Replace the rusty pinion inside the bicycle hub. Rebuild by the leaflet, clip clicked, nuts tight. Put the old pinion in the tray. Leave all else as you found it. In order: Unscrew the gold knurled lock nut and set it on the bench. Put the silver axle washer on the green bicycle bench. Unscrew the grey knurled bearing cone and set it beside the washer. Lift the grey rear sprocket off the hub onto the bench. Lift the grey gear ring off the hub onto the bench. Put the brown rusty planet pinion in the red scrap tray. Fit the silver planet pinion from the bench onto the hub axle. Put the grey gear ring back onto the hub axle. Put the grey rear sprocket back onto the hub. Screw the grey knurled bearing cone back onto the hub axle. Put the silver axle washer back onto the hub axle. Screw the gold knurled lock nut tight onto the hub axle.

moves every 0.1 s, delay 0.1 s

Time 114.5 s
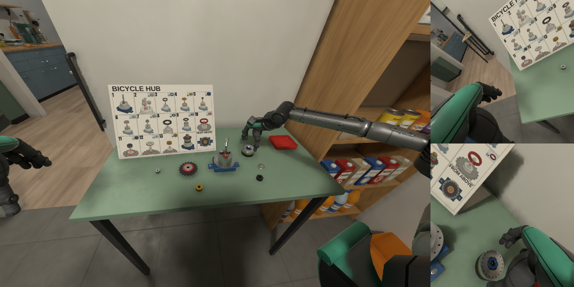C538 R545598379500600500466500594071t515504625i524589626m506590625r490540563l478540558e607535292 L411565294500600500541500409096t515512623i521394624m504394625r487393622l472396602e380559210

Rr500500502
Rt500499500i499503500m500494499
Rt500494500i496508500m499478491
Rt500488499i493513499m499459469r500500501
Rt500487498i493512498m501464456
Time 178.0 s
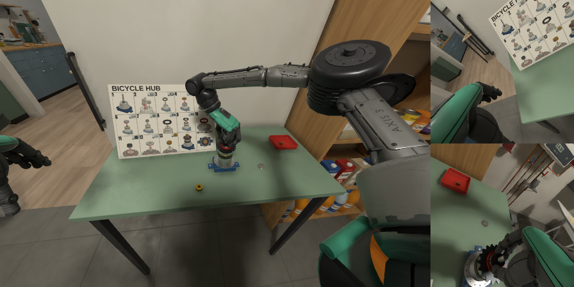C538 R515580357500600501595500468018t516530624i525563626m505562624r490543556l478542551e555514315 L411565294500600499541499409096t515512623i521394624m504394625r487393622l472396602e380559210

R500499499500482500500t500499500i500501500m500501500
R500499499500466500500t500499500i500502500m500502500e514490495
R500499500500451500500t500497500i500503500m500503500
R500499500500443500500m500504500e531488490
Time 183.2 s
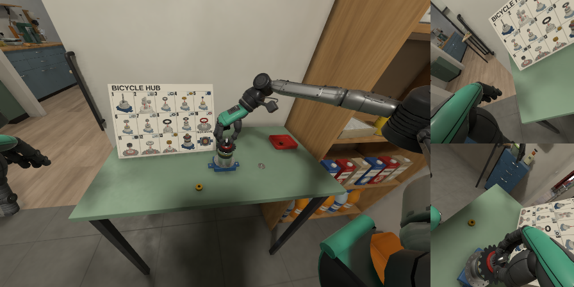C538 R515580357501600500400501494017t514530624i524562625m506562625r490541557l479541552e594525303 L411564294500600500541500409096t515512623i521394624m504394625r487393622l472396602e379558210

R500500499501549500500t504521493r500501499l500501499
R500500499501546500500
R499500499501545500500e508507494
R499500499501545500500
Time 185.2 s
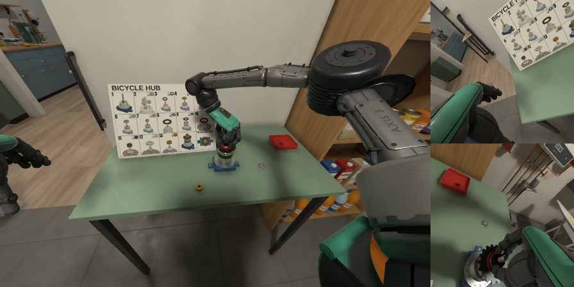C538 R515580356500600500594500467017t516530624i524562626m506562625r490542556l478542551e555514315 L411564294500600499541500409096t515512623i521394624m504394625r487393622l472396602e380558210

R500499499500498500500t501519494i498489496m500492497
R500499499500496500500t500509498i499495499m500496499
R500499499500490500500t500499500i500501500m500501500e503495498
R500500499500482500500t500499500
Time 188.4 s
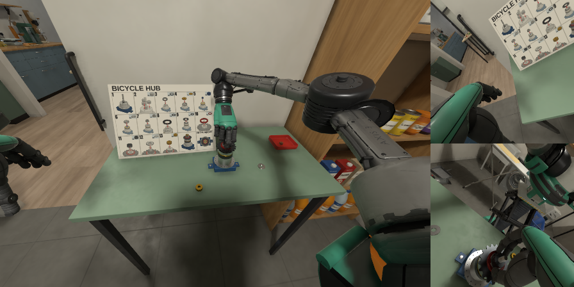C538 R515581357499600501526501403027t515526624i523568625m506568625r490540566l479539560e559525318 L411564294500600499541500409096t515512623i521394624m504394625r487393622l472396602e380558210

hold
R501500500500496499500
hold
hold
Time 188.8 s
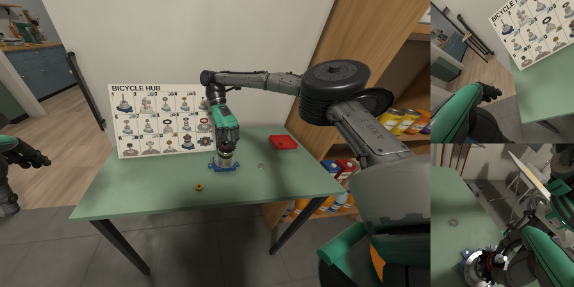C538 R515580357500600500550500414027t515526624i523568625m506567625r490540566l479539560e554521317 L411564294500600499541500409096t515512623i521394624m504394625r487393622l472396602e379558210

R500499500500501500500t500502500i500499500m501499500e499497499
Rt500505500i500496500m501495500
R501499500500502500500t500505500m500495500
Rt500502500i500496500m500495500
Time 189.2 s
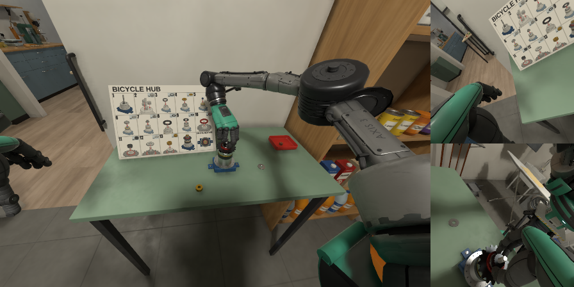C537 R515581357500600500549500413022t515528625i523565625m507565625r490540566l479539560e554520317 L411565294500600500541500409096t515512623i521394624m504394625r487393622l472396602e380559210

R500500500500502500500t500500499i500496500m499500500
R500500500500504500500i500496500
R500500500500510500500t501510498i500498499m500496498l500500499
R500500500500518500500t501517496i499495498m500492497r500500497l500500497
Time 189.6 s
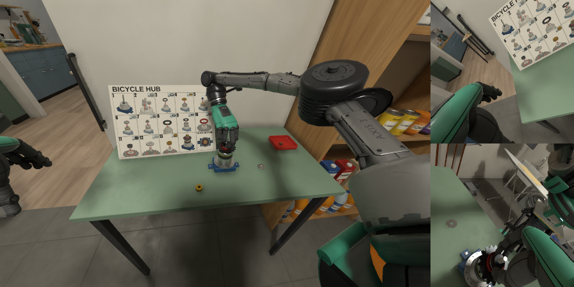C537 R515581357500600500545500411021t515527624i524563626m506564625r490540566l479539560e554521317 L411565294500600499541500409096t515512623i521394624m504394625r487393622l472396602e380559210

R500500500500534500500t501514497i499496498m500493498e513504500
R501500500500548500500t502514496i499494498m500492497r500500497l501500497
R501499499500557501500t502516495i499493498m500492497r500500497l501501497e537501496
R501499499500559501500t503518495i499492498m500491497
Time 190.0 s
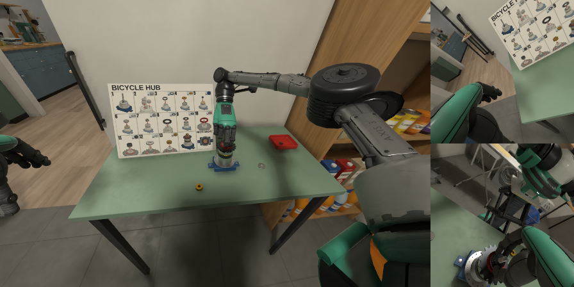C538 R516580357501600500494500400018t514530624i524563625m506563625r490540562l479539556e559522317 L411564294500600499541499409096t515512623i521394624m504394625r487393622l472396602e380558210

R500499499500559501500t503520494i498491497m499489496r500500497l500500498e555508486
R500499499501559500500t504521493m499489495r500500497l500500498
R500499499501559500500l500500498
R500499499501559501500r499501498l500501498
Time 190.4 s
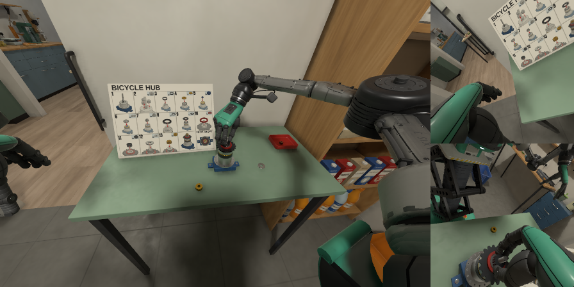C538 R515580357502600500422501437017t514530624i524562625m506562625r491540559l479540553e579524312 L411564294500600499540499409096t515512623i521394624m504394625r487393622l472396602e379558210

R501499499501559501500e547503469
R501499499501559501500
R500499499501554501500i498490497r500501499l500501499
R500499499501549501500
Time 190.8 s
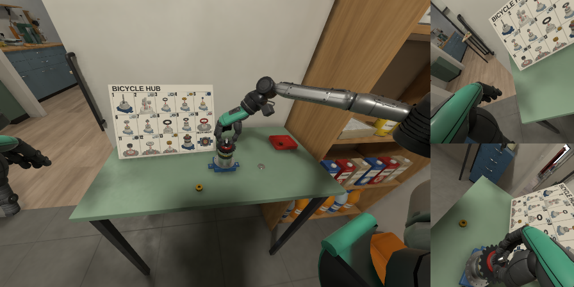C538 R515581357501600499403501523017t515531624i523563625m506563625r490541557l478541551e601526298 L411565294500600499541499409096t515512623i521394624m504394625r487393622l472396602e380559210

R499499499501546500500
R499499499501545500500t503519494r500502499e507505494
R499499499501545500500e501507501
R500500500501549499500
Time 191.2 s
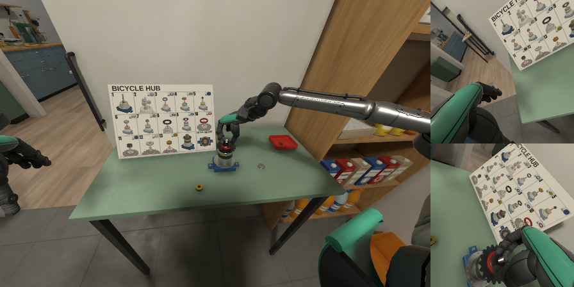C538 R515580356500600499429501571017t515531624i523563625m506563625r490543556l478541551e604527295 L411564294500600499541499409096t515512623i521394624m504394625r487393622l472396602e380558210

R499499499501553499500e484495516
R499499499501557499500
R499499500501559499500
R499499500501559499500e454481529
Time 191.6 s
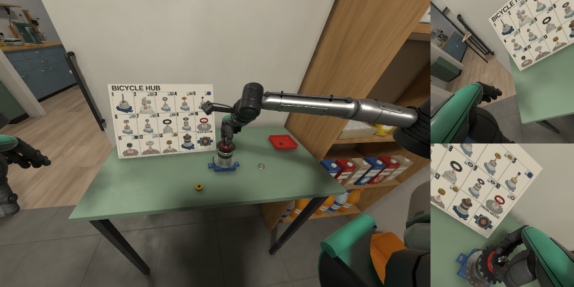C538 R515580356499600499497501600017t515531624i523563625m506563625r490543556l478541551e598526300 L411564294500600500541500409096t515512623i521394624m504394625r487393622l472396602e379558210

R500499499501559498500e447480527
R500499499500559498500
R500499499500559498500e448493520
R500499499500559499500e451488513
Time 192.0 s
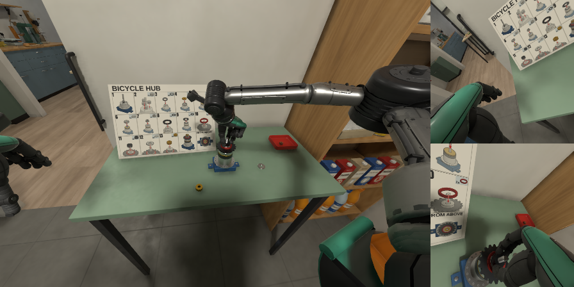C538 R515580357499600500572501570017t515531624i523563625m506563625r490543556l478541551e580520311 L411565294500600499541499409096t515512623i521394624m504394625r487393622l472396602e380559210

R500499499500559499500e453485508
R501499499500559499500e457486504
R501499499500558499500e462490502
R500499499500542500500
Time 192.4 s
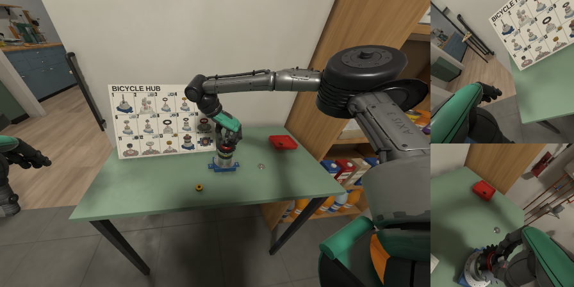C538 R515580357500600500600500494017t516530624i523563625m506562625r490543556l478541551e561515315 L411565294500600499541500409096t515512623i521394624m504394625r487393622l472396602e380558210

R500499499499520500500
R501499499e497499500
hold
hold
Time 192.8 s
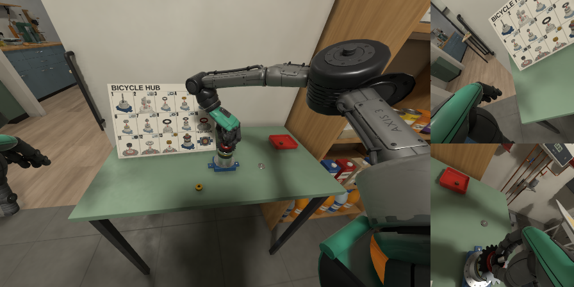C538 R515580357500600500594500466017t516530624i523563625m506562625r490543556l478541551e554514315 L411564294500600500541500409096t515512623i521394624m504394625r487393622l472396602e380558210

R500499499500498500500t501519494i499491497m500492497
R500499499500496500500t500508498i500496499m500496499
R500499499500490500500t500499500i499500500m500500499
R500499499500482500500t500499500i499501500m500501500
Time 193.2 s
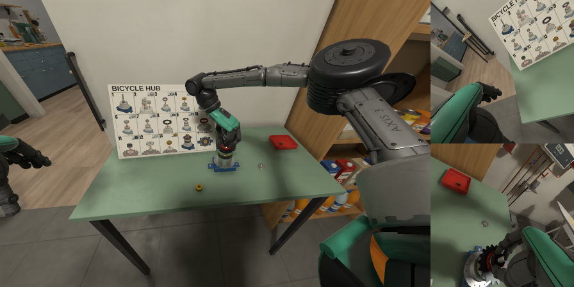C538 R515580357501600500595499469019t516529624i524563625m506562625r490543556l478541551e554514315 L411565294500600499541499409096t515512623i521394624m504394625r487393622l472396602e380559210

R500500499500467501500t500499500i500502500m500502500
R500500499500453501500t499499500i500502500m500502500e524487492
R500499499500445500500t499497500i500502500m500503500
R500499499501444500500t500498500
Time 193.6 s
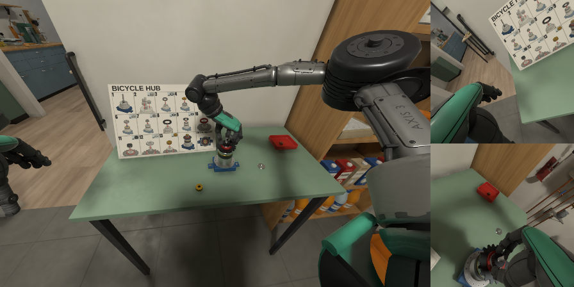C538 R515580356500600500598500520023t516527625i523566625m506565625r490543556l478541551e560511313 L411564294500600499541499409096t515512623i521394624m504394625r487393622l472396602e380558210

R500500499500444500500r500499501l500499501
R500500500500445500500r500499502e549512488
R500500500500445500500t499500500m500501500r500498506l501498505e554524486
R501499500500445501500
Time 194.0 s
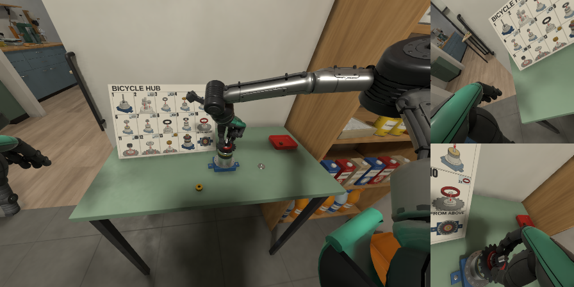C538 R515580357500600500554500584026t516526625i523567626m506567625r490542557l478540552e577511309 L411565294500600500541500409096t515512623i521394624m504394625r487393622l472396602e380559210

R501500500500444500500
R501499500500444501500m501500500r500500502l500500502
R501500500500445501500r500500502
R502500500500447501500r500500502l500500502
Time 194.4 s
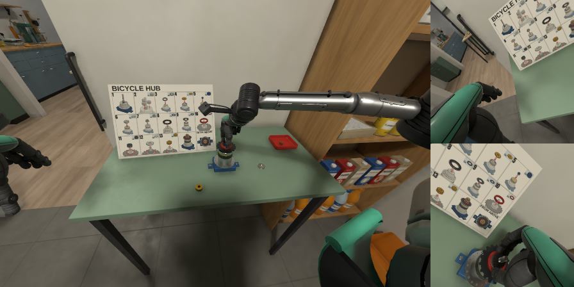C538 R515580356501600500469501595027t515526625i523567626m506568625r490541563l479539557e600524298 L411564294500600500541500409096t515512623i521394624m504394625r487393622l472396602e379559210

R502500501500449501500r500500502
R501500501499452501500r500500502l500500502
R501500501499453501500
R500500501499454501500r500499501
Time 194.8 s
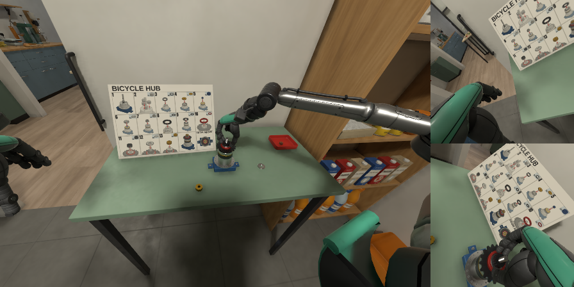C538 R515580356501600501420501560027t515526625i523567626m507568625r490541565l478539559e604528295 L411564294500600500541500409096t515512623i521394624m504394625r487393622l472396602e379559210

R500500501499453501500
R501500501498449501500
R500500501498446501500
R499499501499444501500i501501500
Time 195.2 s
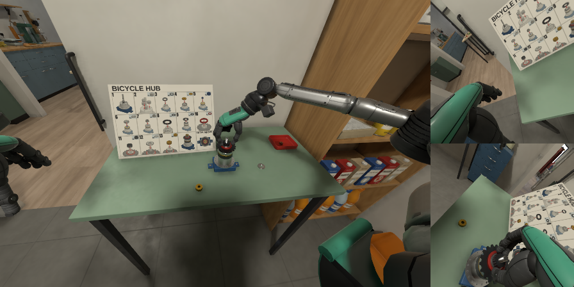C538 R516580357501600501400501496027t515526625i523567626m507568625r490540566l478539559e599529300 L411564294500600500541500409096t515512623i521394624m504394625r487393622l472396602e379559210

R499499501499444500500
R500500500499444500500e451498527
R499500500499449500500
R499499500499468500500
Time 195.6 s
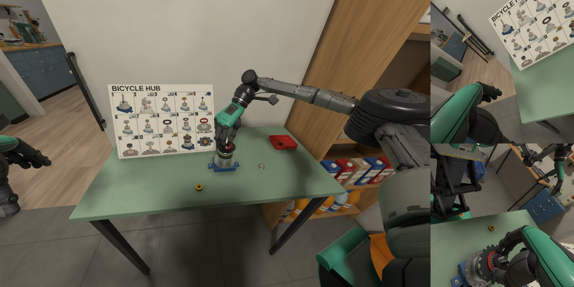C538 R516581357500600501432500427027t515526625i524568626m507568625r490540566l478539559e583529311 L411565294500600500541500409096t515512623i521394624m504394625r487393622l472396602e380559210

R500499499499487499500
hold
hold
R500500500
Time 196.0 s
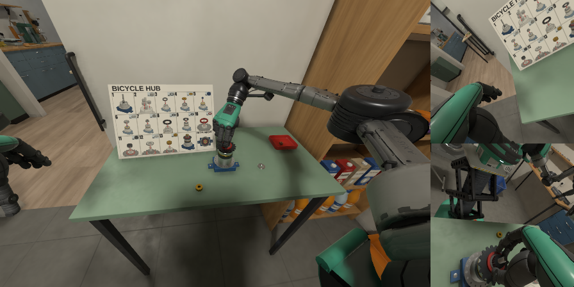C538 R515580357500600500447500415027t515526625i524568626m507568625r490540566l478539559e575529315 L411565294500600500541500409096t515512623i521394624m504394625r487393622l472396602e379559210

hold
hold
R500500501
hold
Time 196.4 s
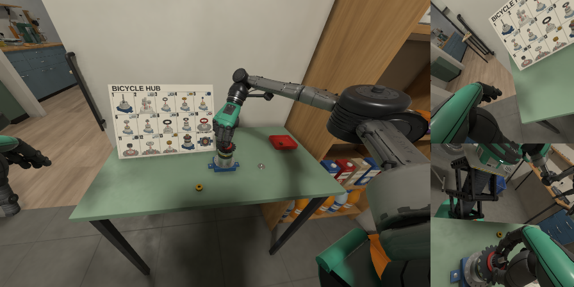C538 R515580357500600500447500415027t515526625i524568626m507568625r490540566l478539559e575529315 L411565294500600499541500409096t515512623i521394624m504394625r487393622l472396602e380559210

hold
Rt500501500i500499500
Rt500506500i500494500m500495500
R500499499500501500500
Rt500505500i500494500m500495500
R500500499500502500500t500505498i499497499m500498499
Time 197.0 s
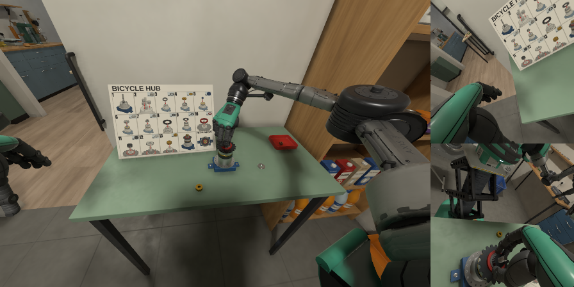C538 R515580357500600500447500415020t515529625i524564626m507564626r490540566l478539559e575529315 L411565294500600499541500409096t515512623i521394624m504394625r487393622l472396602e380559210

R500500500500502500500t502517495i498492498m499493497r500501498l501500498
R501500500500504500500t503527489i498488495m499488494r500500497
R500499500500510500500t504530488i498486495m499487494r500500497l501501497
R500499499500518500500i498485494m499486494r500500497
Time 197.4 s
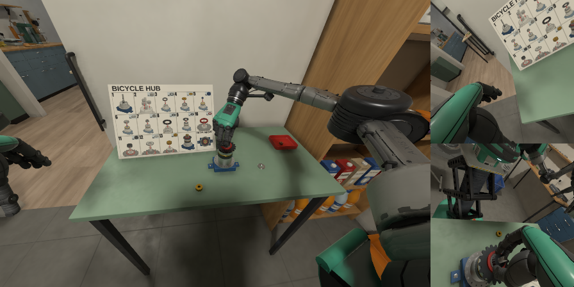C538 R515581357500600500444500417017t515531624i524562626m506563625r490540564l479539558e575529314 L411565294500600499541500409096t515512623i521394624m504394625r487393622l472396602e380559210

R500499499501533500500r500500497l500500498e531498486
R500499499501547500500i497486495r500500497l500500498
R501499499500556501500t504529488r500500497l500500498
R501499499500558501500e544501470
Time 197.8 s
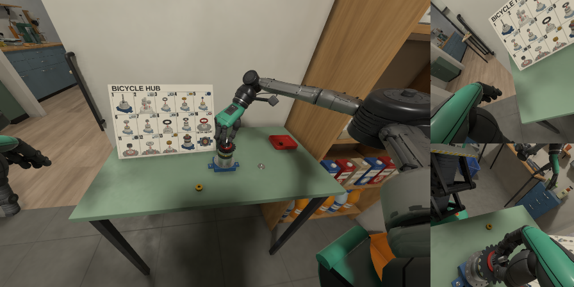C538 R515581357501600500415501448016t515531624i525562625m505562625r490540560l479540555e586529309 L411565294500600499541500409096t515512623i521394624m504394625r487393622l472396602e380559210

R500499499501556500500r500501498l500501498
R500499499501553500500
R500499499501551501500
R499499500501550501500r499501498l500501499
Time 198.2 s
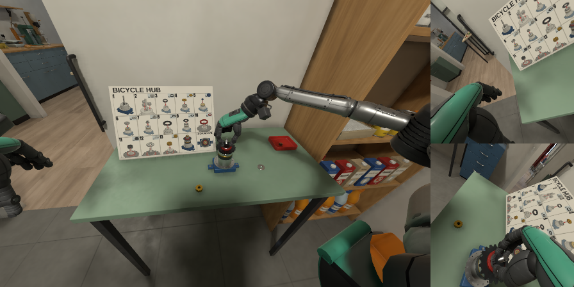C537 R515582357501600500403501523016t515532624i524562625m505563625r491541558l479541552e601530299 L411565294500600500541500409096t515512623i521394624m504394625r487393622l472396602e379559210

R499499500501549500500
R499499500500549500500e497493502 Le499500500
R499499500500551499500i497485494r500502499l500500499
R499499500501554499500
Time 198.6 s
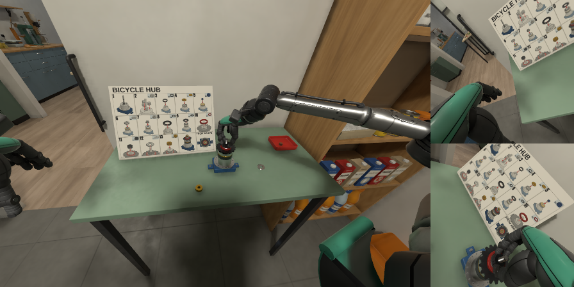C537 R515581357499600499440500580016t515531624i524562625m505563625r490542556l478542551e604530296 L411565294500600500541500409096t515512623i521394624m504394625r487393622l472396602e379559210

R499499500501557499500e468480524
R500499500501558499500
R500499500500558498500
R500499500500558498500e448483526
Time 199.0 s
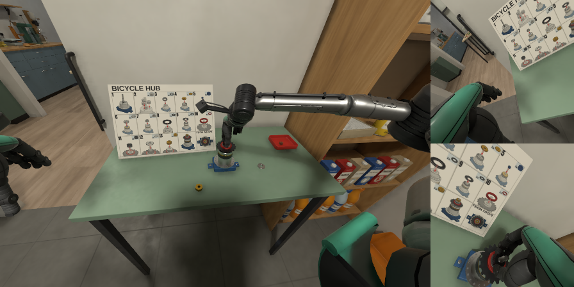C538 R515580356498600500513500599016t515532624i524562625m505563625r490543555l478542551e593522303 L411564294500600499541499409096t515512623i521394624m504394625r487393622l472396602e379558210

R500498500500558498500
R501498500500558499500e451493518
R501499500499558499500e452492513
R501499500499558499500e455489508
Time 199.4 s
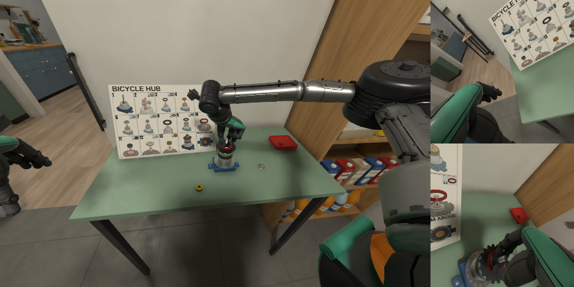C538 R515581357499600500581501559016t515531624i524562625m505563625r490543555l478542551e574518313 L411565294500600499541500409096t515512623i521394624m504394625r487393622l472396602e380558210

R501498499500553499500e463490504
R501498499500533499500
hold
hold
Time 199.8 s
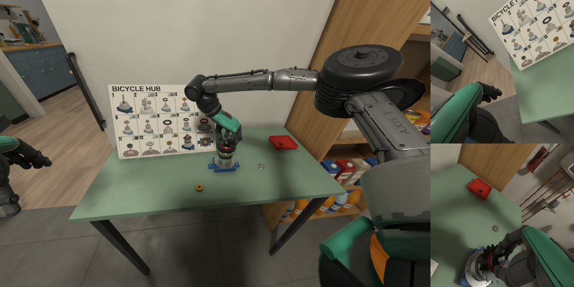C538 R515581357500600500600500495016t512532624i524562625m505563625r490543555l478542551e559515315 L411565294500600499541499409096t515512623i521394624m504394625r487393622l472396602e380558209

hold
Rt505521493i498490497m500490496
R501498498500499500500t501506499i499497499m500497499
Rt500499500i500501500m500501500
Rt500499500i500501500m500501500
R500496499t500499500i500502500m500502500
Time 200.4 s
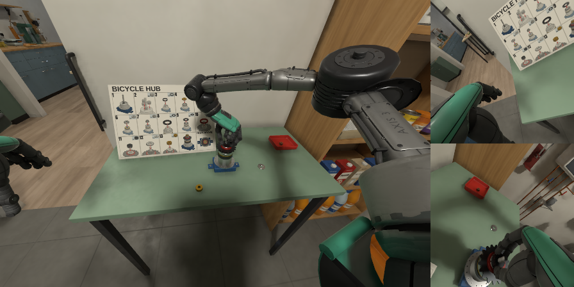C538 R515581357500600500600500493019t512529624i525562625m505564625r490543555l478542551e559515315 L411565294500600499541499409096t515512623i521394624m504394625r487393622l472396602e379558209

R500492499500498500500t500499500i500502500m500503500
R500485500500491500500t501494499i499506500m500506500r500499502l500499501
R500480500500484500500t502493500i499507500m501506500r500498504l500499504
R500479500500480500500t502495500i499505500r500497505l501498506e510486493
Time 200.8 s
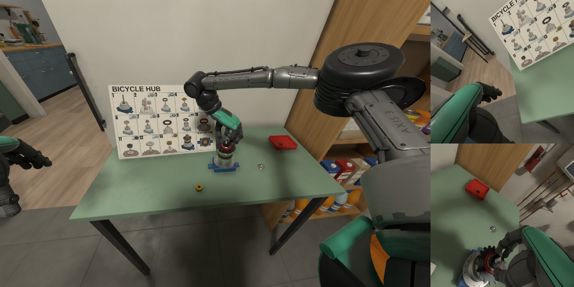C537 R515578357500600500600500498025t512527624i524566625m505568625r490543556l478541551e560514315 L411565294500600499541500409096t515512623i521394624m504394625r487393622l472396602e379558210

R501483499500481500500m501501500r500499506l501500504
R500490499500487500500t501500500l500500503
R500496500r500501503l500500502
Rr500500502
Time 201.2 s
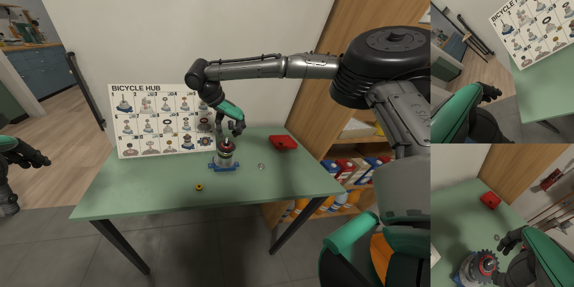C538 R515570357500600500597500522034t514522624i524571625m506571625r490541563l478540557e564509312 L411564294500600500541500409096t515512623i521394624m504394625r487393622l472396602e379558210

Rt501500500r500500502l501500501
Rl501500501
Rt500497501i499505501m500496498
Rt500486502i498517502m499483487l500499501
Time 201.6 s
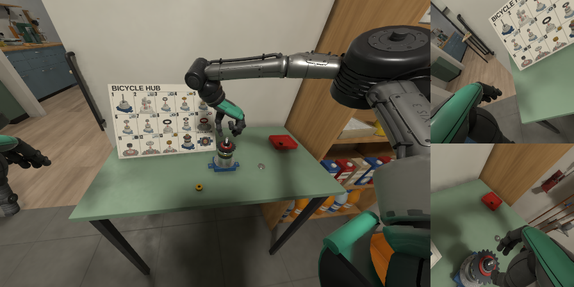C538 R515570357500600500597500523035t515521624i523573626m506570625r490541565l479540559e564509312 L411564294500600500541500409096t515512623i521394624m504394625r487393622l472396602e379558210

Rt500475501i495527501m499475469r500499500
Rt500472498i494527497m500479461r500499501
Rt500480497i494516496m501491470
Rm501498482
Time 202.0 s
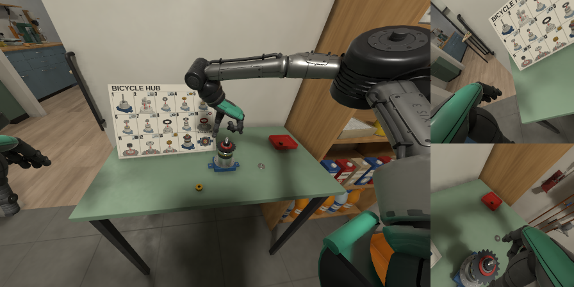C538 R515570357500600500597500523064t515494625i518601625m506544587r490540566l478539559e564509312 L411564294500600499541500409096t515512623i521394624m504394625r487393622l472396602e379558210

hold
Rm500500496
R502499500500499500500t501507501i500497501m500500498
R508496500500492500500t501512502i500492502
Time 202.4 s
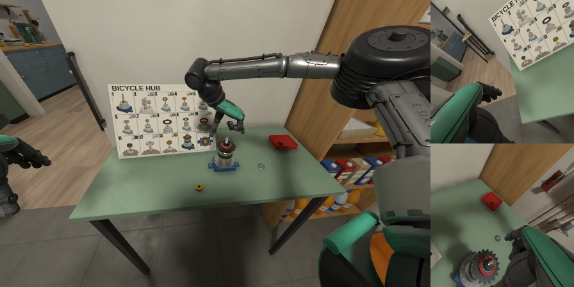C538 R515570357500600500597500523071t515488623i515606624m506543575r490540566l478539559e564509312 L411564294500600500541500409096t515512623i521394624m504394625r487393622l472396602e379558210

R518493500500485500500t501514500i500489501
R532498501500480500500t500512495i500488499
R544507501500480500500t500511489i500489493
R548517502500480500500t500511484i500488486e556514479
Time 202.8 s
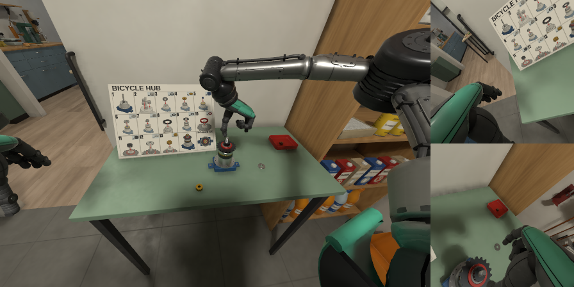C538 R524570357500600500590500544046t516506622i515590624m506543574r490540566l478539559e574509310 L411564294500600500541500409096t515512623i521394624m504394625r487393622l472396602e380558210

R547523502500480500500t501509487i501489484
R543529501500479500500t500505493i501492490
R539533500500480500500t500503497e549545474
R535537501501480500500t500503499i500497499e543548472
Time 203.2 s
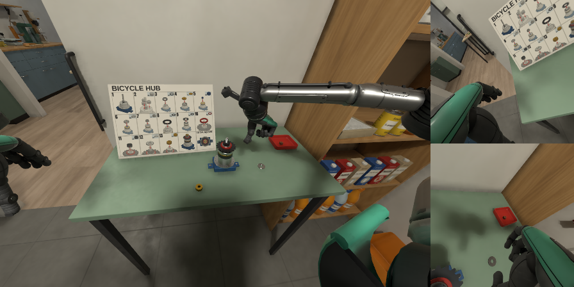C538 R543580357500600499574500568028t516517607i516576608m506543574r490540566l478539559e595518300 L411564294500600500541500409096t515512623i521394624m504394625r487393622l472396602e379558210

R532541501501480500500t500507499i501494498m500500498r500500498l500500498e535542469
R525544501501480500500t500501500i500499500m500501500r500500499l501500500e527532470
R518545500500480500500m500500501r500500501
R510537500500480500500i499503501m500500501r500500501l500500501
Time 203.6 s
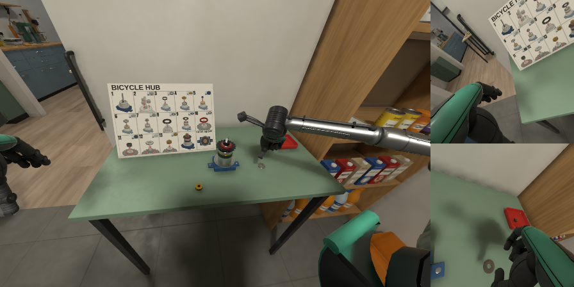C538 R555598357500600500549500587024t516520606i516573607m506544574r490540566l479539559e612536286 L411564294500600500541500409096t515512623i521394624m504394625r487393622l472396602e379558210

R504528500500481500500
R501515500501488500500i500501500
hold
hold
